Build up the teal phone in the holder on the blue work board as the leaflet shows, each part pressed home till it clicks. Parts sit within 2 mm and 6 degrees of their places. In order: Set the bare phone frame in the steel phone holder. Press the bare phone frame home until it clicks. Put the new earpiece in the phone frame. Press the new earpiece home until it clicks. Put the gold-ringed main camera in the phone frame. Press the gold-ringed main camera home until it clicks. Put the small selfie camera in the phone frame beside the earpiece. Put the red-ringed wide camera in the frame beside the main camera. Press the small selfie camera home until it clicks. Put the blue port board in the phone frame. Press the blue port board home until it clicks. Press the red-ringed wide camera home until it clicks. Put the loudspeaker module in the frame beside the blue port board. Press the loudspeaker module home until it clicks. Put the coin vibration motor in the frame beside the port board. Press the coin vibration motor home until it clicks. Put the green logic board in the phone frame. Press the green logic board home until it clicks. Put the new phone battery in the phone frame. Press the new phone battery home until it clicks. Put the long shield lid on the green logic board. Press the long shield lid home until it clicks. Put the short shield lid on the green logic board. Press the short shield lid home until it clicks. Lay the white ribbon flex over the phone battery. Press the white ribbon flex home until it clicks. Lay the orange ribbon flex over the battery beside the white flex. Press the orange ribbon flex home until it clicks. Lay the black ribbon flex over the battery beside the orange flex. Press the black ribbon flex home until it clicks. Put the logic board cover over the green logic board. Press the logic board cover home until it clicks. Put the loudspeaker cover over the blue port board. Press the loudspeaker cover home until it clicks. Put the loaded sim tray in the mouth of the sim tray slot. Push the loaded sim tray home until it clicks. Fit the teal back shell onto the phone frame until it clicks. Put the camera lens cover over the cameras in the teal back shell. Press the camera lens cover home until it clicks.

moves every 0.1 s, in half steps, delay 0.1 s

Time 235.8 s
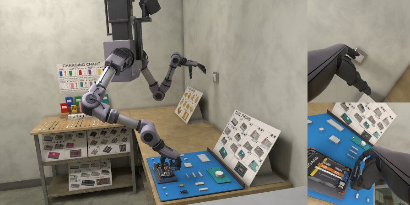C513 R513648524500600500600500509041t515508624i524584625m505544572r489540564l473538557e418563538 L583556723538591518408535516096t515512623i526395624m505394625r484394622l460398603e505591726

R485516509
R495510502
R498508499
hold
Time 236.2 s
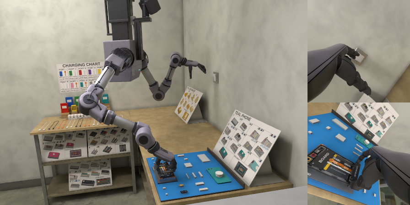C513 R510652526500600500600500509041t515508624i524584625m505544572r489540564l473538557e417564540 L583556723538591518408535516096t515512623i526395624m505394625r484394622l460398603e505591726

hold
hold
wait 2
R501504503
R501510503500502500500
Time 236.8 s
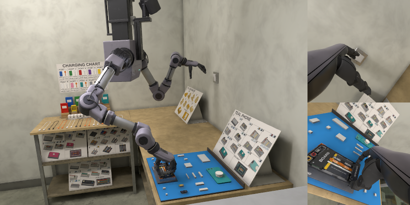C513 R510652526500600500600500509041t515508624i524584625m505544572r489540564l473538557e417565540 L583556723538591518408535516096t515512623i526395624m505394625r484394622l460398603e505591726

R501512503
R500508500
R500504500
R500504500i500499500
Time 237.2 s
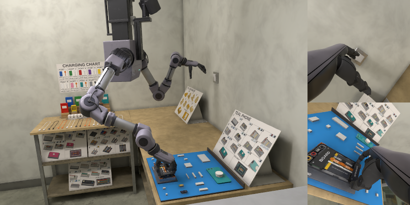C513 R510654526500600500600500508041t515508624i524584625m505544572r489540564l473538557e417567542 L583556723538591518408535516096t515512623i526395624m505394625r484394622l460398603e505591726

R500502500t500501500
Rt500499500i500501500
hold
Rt500499500i500501500
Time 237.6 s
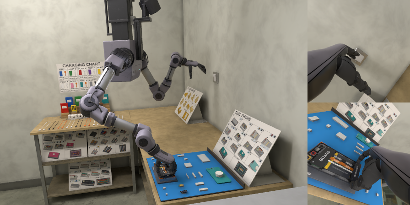C513 R510654526500600500600500508042t515507624i524585625m505544572r489540564l473538557e417567542 L583556723538591518408535516096t515512623i526395624m505394625r484394622l460398603e505591726

Rt500498500i500502500
Rt500497500i500503500
hold
R500498500t500499500i500502500m500500501r500500501l500500501
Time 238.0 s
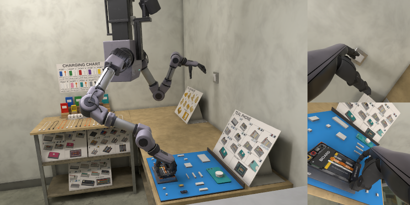C513 R510654526500600500600500508045t515505624i524587625m505544572r489540564l473538557e417567542 L583556723538591518408535516096t515512623i526395624m505394625r484394622l460398603e505591726

R500488500m500500502r500500502
R503478499l500500502
R518478503
R535482505m500500501
